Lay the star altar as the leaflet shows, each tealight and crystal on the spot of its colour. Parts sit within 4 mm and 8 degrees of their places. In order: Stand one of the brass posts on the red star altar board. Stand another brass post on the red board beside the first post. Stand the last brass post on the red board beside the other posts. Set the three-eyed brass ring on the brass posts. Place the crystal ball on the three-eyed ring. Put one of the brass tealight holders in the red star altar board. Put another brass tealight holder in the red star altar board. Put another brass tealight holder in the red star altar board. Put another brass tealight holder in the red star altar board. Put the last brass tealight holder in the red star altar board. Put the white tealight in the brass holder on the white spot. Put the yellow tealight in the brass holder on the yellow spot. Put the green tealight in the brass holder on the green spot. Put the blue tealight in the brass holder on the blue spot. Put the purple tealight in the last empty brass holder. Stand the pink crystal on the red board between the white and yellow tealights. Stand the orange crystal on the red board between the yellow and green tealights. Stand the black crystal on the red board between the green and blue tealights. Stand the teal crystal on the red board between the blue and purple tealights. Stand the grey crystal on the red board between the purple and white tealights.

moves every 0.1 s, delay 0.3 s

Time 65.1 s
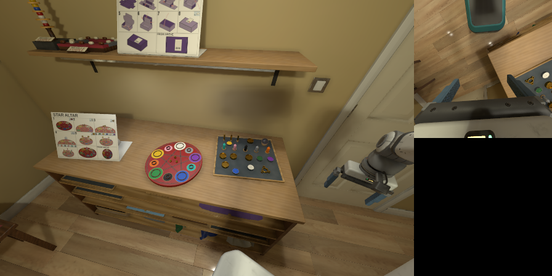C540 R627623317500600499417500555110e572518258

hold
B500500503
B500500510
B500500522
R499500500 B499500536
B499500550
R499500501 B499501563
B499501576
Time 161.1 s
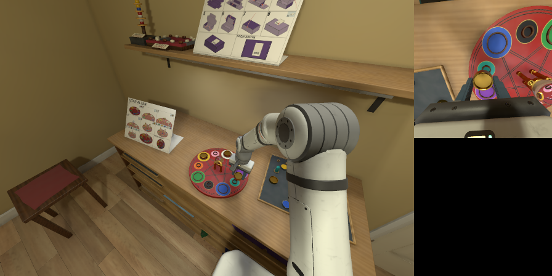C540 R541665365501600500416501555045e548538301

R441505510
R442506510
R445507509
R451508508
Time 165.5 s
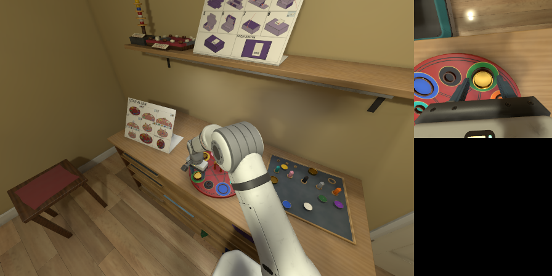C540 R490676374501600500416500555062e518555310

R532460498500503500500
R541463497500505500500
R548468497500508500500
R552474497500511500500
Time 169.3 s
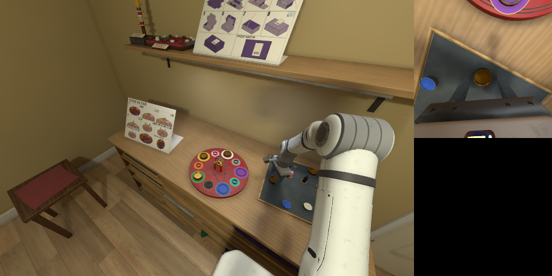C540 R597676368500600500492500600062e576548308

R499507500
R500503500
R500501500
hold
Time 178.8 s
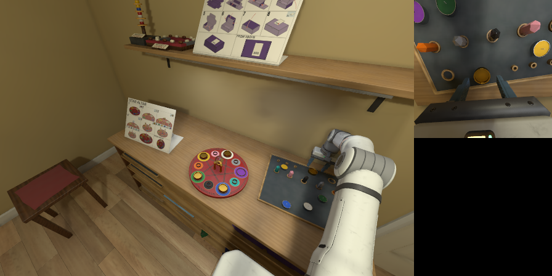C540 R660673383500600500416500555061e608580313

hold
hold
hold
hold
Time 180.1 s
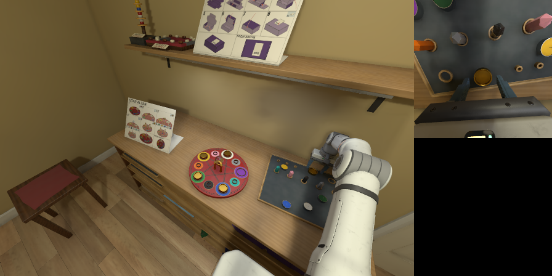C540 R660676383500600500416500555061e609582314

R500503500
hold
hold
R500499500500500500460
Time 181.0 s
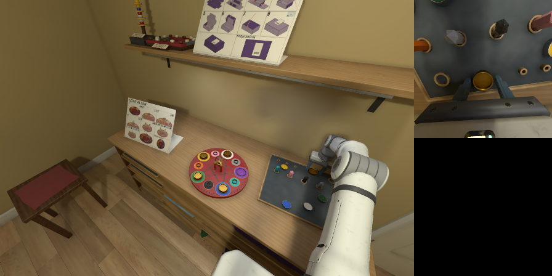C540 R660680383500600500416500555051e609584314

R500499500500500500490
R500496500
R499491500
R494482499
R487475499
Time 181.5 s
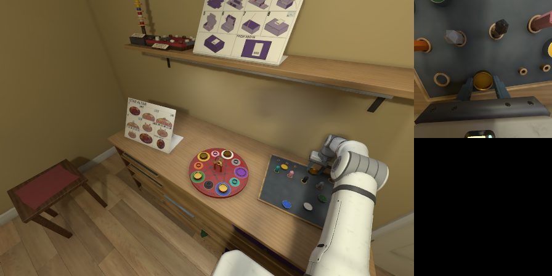C540 R660680383500600500416500555045e609584314

R474472499
R462473499
R451476499
R445479499
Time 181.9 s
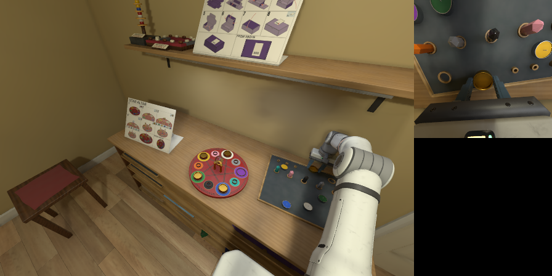C540 R657673383500600501416500555045e607579313

R441484499
R440488499
R440492499
R440494499
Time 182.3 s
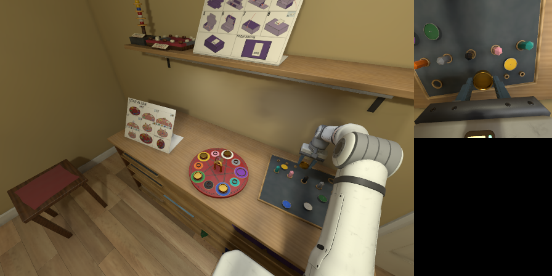C540 R637664383500600500416500555045e597564311

R439496499
R439498499
R440501499
R440503499
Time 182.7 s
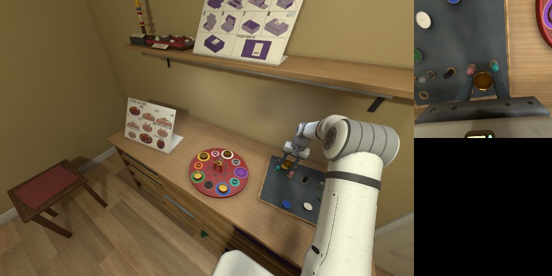C540 R613661382500600500416500555045e584553309

R440504499
R440506499
R440509499
R442511499
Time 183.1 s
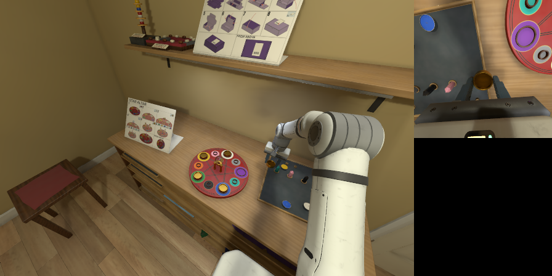C540 R589661382501600500416500555045e572547309

R448513499
R456515499
R467519500
R478520500
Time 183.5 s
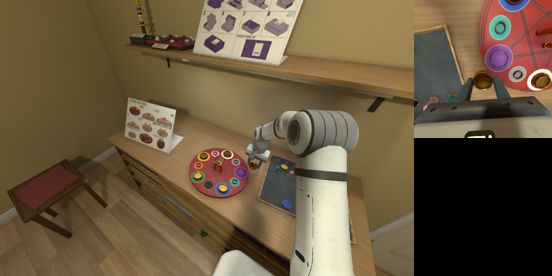C540 R566665382501600500416501555045e560546310

R490516500
R497511500
R500506500
hold
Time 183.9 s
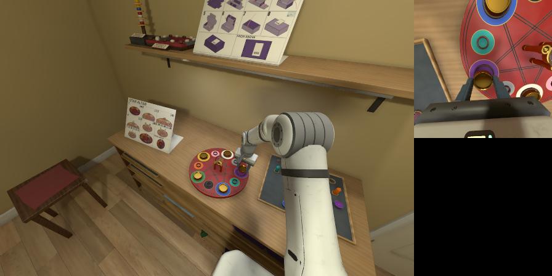C540 R554673381501600500416500555045e553549313

hold
hold
hold
hold
hold
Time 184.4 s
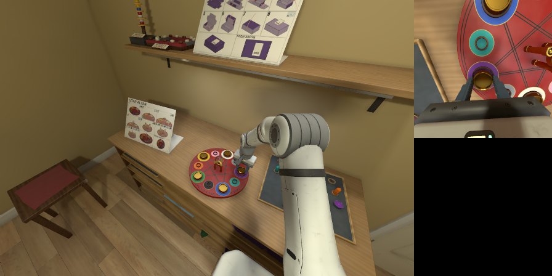C540 R553675381500600500416500555045e552551314

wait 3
R500500500
R500501500
R500503500
R500504500
R500505499
R500506499
R500506499
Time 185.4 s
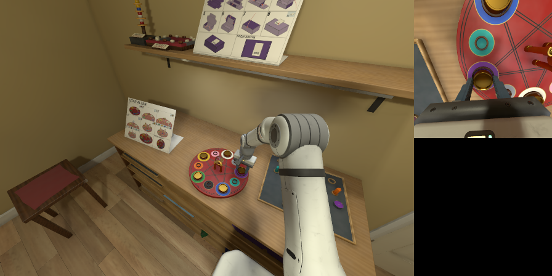C540 R553676382500600500416500555045e552551315

hold
hold
R500500500
hold
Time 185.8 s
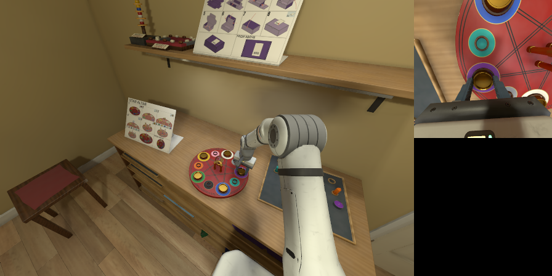C540 R553678381500600500416500555045e553552316

hold
hold
R500500500500500500510
hold
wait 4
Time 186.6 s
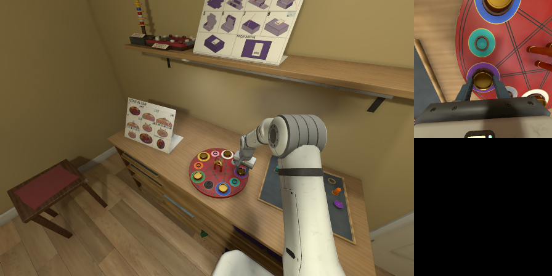C540 R553678381500600500416500555050e552552315

R500499500
R500496500
R501492499
R506486495
R514481490
R526479482
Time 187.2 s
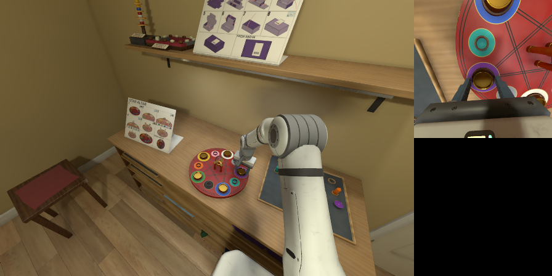C540 R553677381500600500416500555055e552552315

R535481475
R543485469
R547488466
R550492465
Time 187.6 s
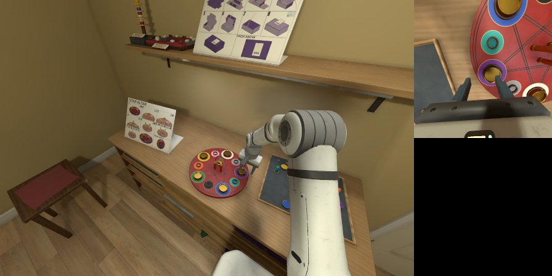C540 R561670376500600500416500555055e555546310

R550495465
R550497465
R550499465
R550501465
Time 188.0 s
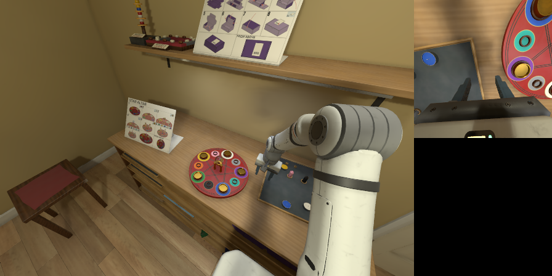C540 R579665363500600501416500555055e564539301

R550502465
R550503465
R549505465
R545507469
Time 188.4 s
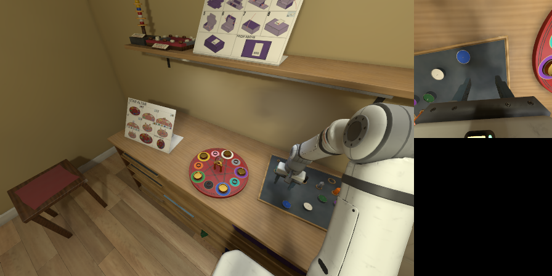C540 R599665349500600501416499555055e574535294

R540509473
R530512479
R521514485
R511513493
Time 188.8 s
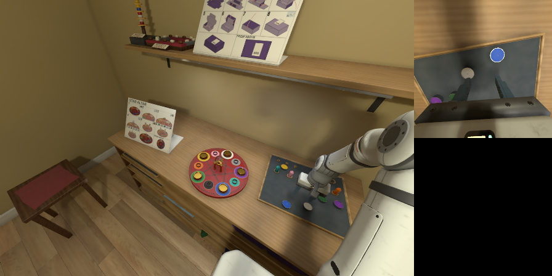C540 R618667336499600501416499555055e585535288

R504510497
R500506500
hold
hold
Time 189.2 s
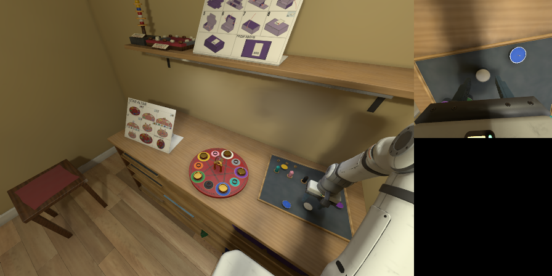C540 R625673331499600500416499555055e591537287

hold
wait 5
R500503500500500500497
R500507500
R500512500
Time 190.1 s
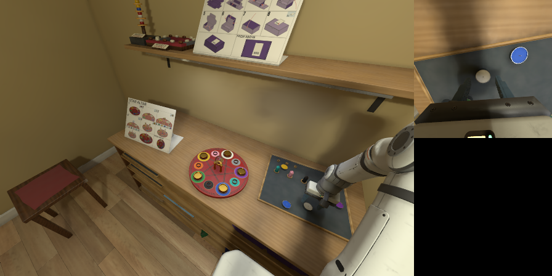C540 R625674331500600500416500555055e592538288

R500514500
R500512500
R500508500
R500504500
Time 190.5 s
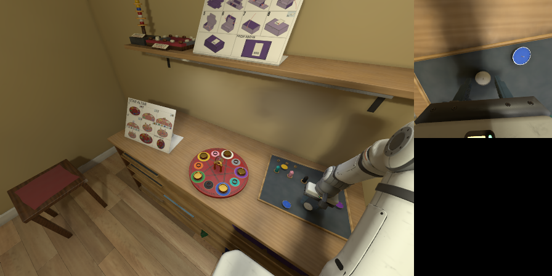C540 R625677331500600500416500555052e593540290

hold
hold
hold
R500500500500500500481
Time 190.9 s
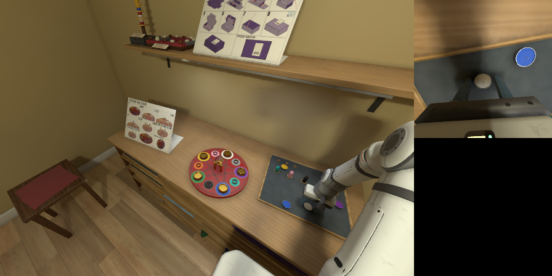C540 R625680331500600500416500555052e595542292

hold
hold
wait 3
R500497499
R500494499
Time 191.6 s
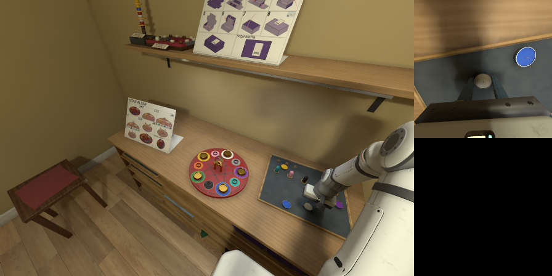C540 R625680331500600500416500555037e595542292

R498488502
R494482505
R487478512
R478477520
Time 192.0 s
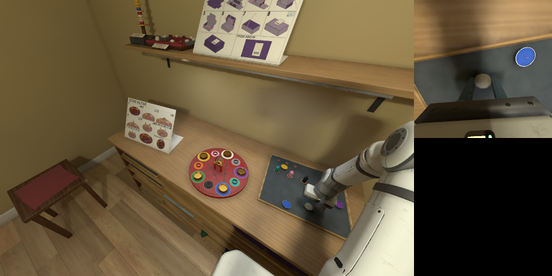C540 R625679331500600500416500555037e594541291

R470479529
R464481535
R462484538
R460487539
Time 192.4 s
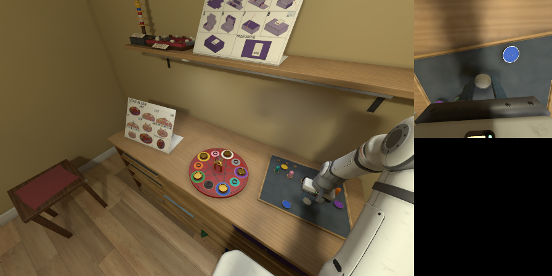C540 R621671335500600500416500555037e589537290

R460490539
R459492539
R459494539
R459496540
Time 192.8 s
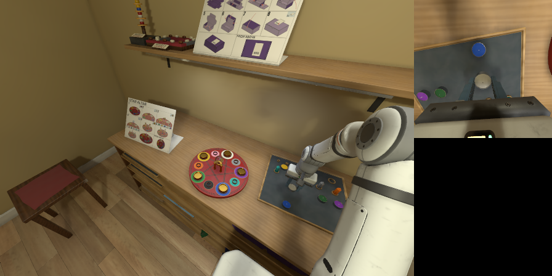C540 R606665350500600500416500555037e579536293

R459497540
R459498540
R459499540
R459501539
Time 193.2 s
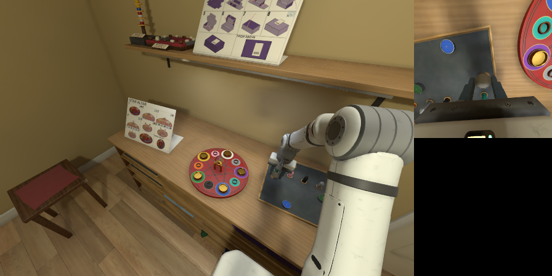C540 R590662366500600500416501555037e570539300

R459502539
R459502540
R459502540501500501500
R460503540
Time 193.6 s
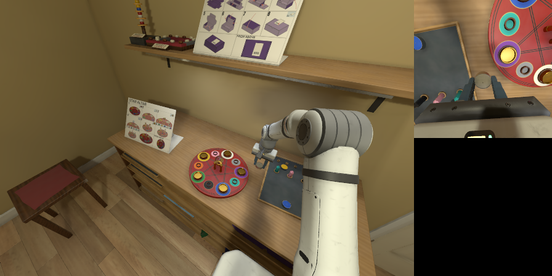C540 R574662382501600500416501555037e562545309

R460505539
R460506539
R463508536
R467509532
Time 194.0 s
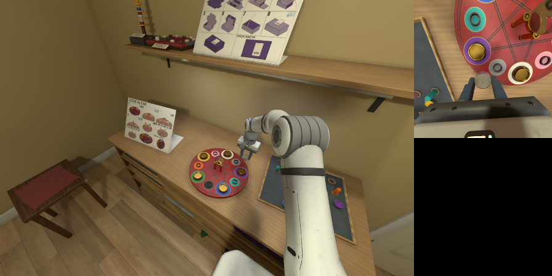C540 R557663398500600500416500555037e554555318

R474511525
R481512519
R489512511
R495511505
